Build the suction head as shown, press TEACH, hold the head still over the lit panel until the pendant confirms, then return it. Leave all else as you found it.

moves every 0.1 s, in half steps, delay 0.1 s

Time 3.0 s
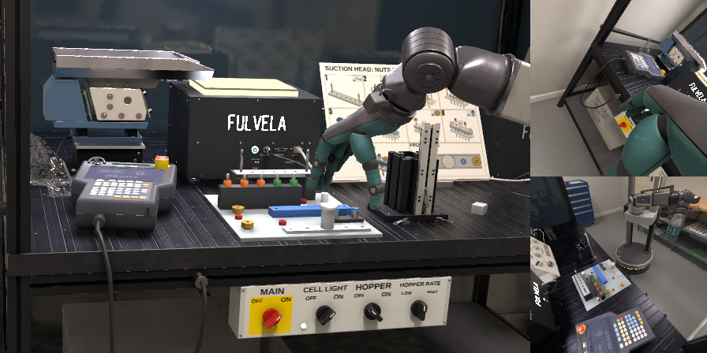C514 R531583559499600500431499572093t515490622i521603619m504605623r487605619l472601598e577539543

Re500494500
Re500494500
Re500494500
Re500494500
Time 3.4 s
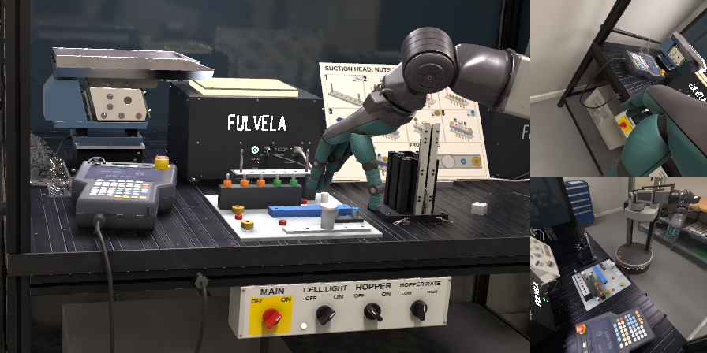C514 R531583559499600500431499572093t515490622i521603619m504605623r487605619l472601598e578537543

Re498494500
Re498494500
Re498492500
Re498494500
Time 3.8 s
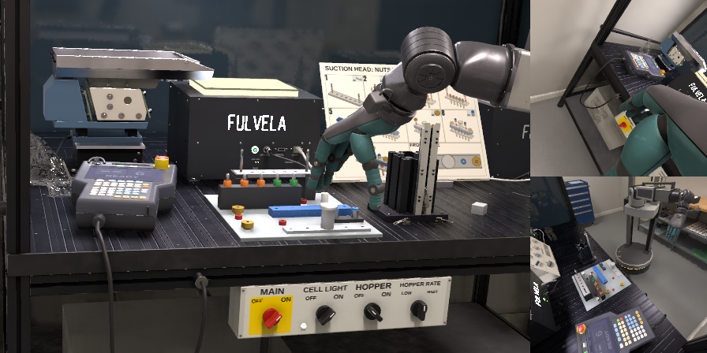C514 R531583559499600500431499572093t515490622i521603619m504605623r487605619l472601598e578536543

Re500494498
Re498496500
R500498502e498496500
Re498496500
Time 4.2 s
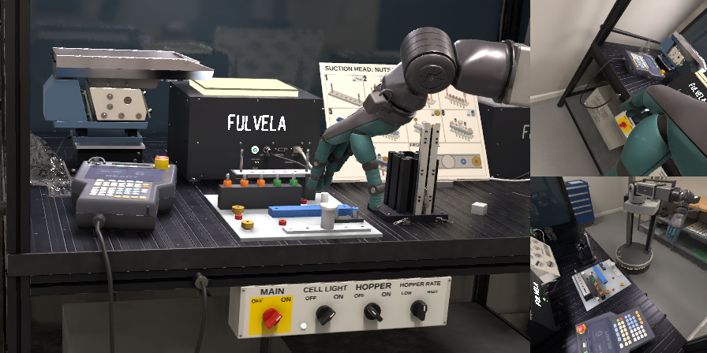C514 R531583559499600500431499572093t515490622i521603619m504605623r487605619l472601598e578535543

Re498496500
Re498496500
R499498504e498496500
Re498498500
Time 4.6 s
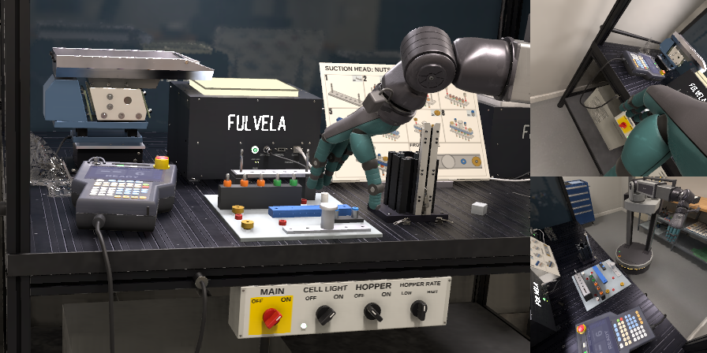C514 R531583559499600500431499572093t515490622i521603619m504605623r487605619l472601598e578534543

Re498498500
hold
Re500498498
hold
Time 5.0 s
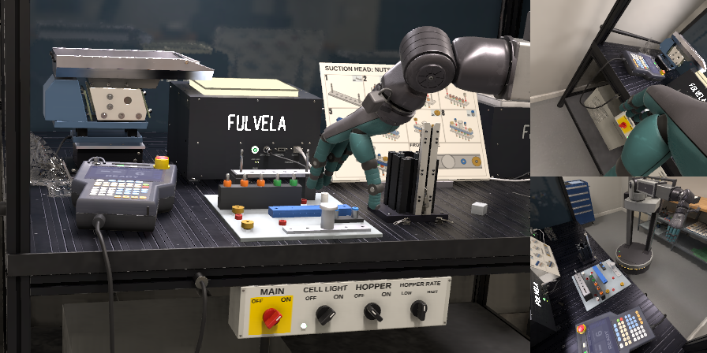C514 R531583559499600500431499572093t515490622i521603619m504605623r487605619l472601598e578533543

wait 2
B500501499
B502506496
B505514492
B507522488
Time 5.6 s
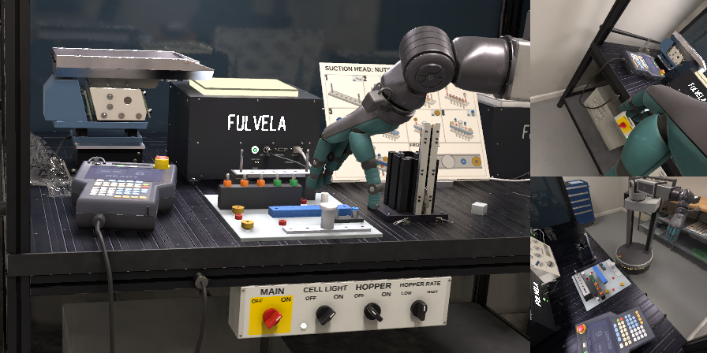C514 R530583560499600500431499572093t515490622i521603619m504605623r487605619l472601598e577533543

B509530484
B512537480
B515544476
B517549472
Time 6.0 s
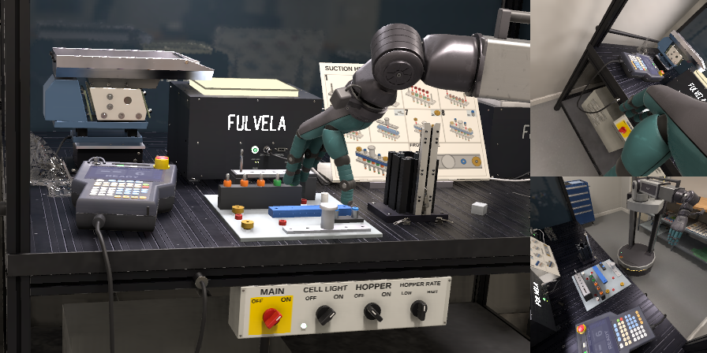C514 R520583562499600500434499575093t515490622i521603619m504605623r487605619l472601598e566533544

B519555469
B520559466
B522563464
B523566463
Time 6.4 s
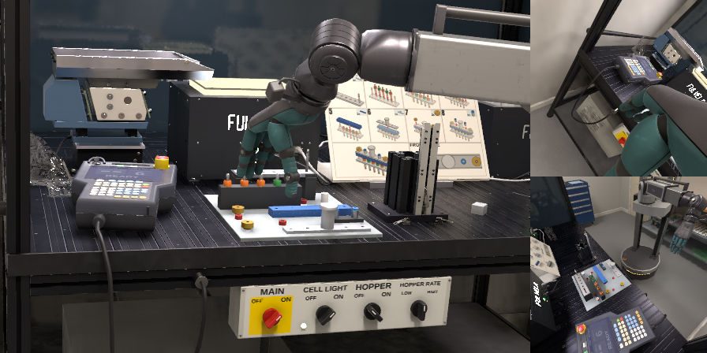C514 R501583570499600500441499581093t515490622i521603619m504605623r487605619l472601598e545533548

B524569462
B524569461
B524569461
B523568462
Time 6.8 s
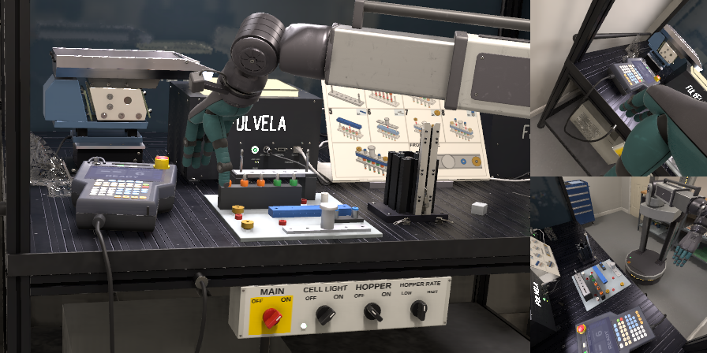C514 R478583582499600500451499587093t515490622i521603619m504605623r487605619l472601598e519533555

B523566463
B522563464
B521559466
B519555469
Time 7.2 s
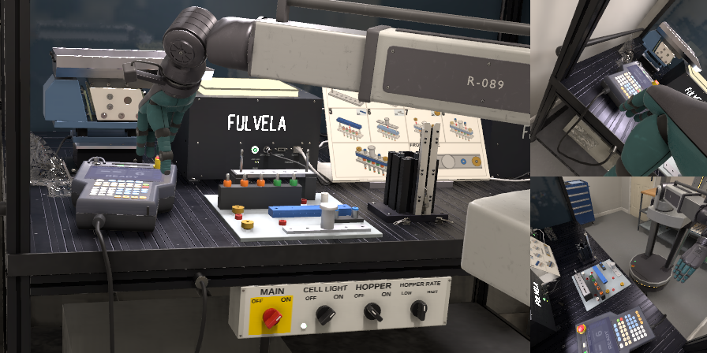C514 R457583596499600500461499592093t515490622i521603619m504605623r487605619l472601598e495533564

B517550472
B514544475
B512537479
B510530483
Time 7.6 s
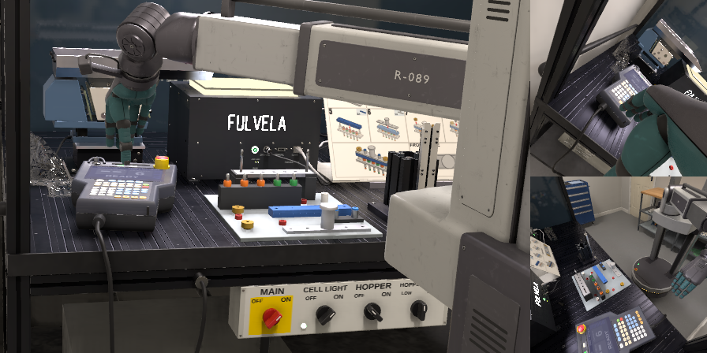C514 R442583608500600500469500595093t515490622i521603619m504605623r487605619l472601598e478533573

B508522488
B505514492
hold
hold
